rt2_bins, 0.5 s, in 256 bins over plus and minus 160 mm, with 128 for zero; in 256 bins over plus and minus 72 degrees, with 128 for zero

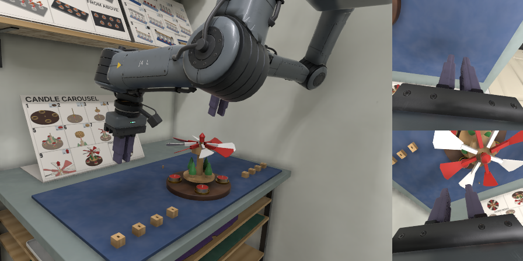R 344 -66 1106, 25 -6 -97, 25 97 0, 30. L 419 254 990, 17 0 -98, 0 100 0, 15. Base. Camera -136 644 1203, 61 -77 -19, -77 -63 7

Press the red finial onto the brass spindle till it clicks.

1 128 128 128 128 128 128 174 128 128 128 128 128 128 215 128 128 128
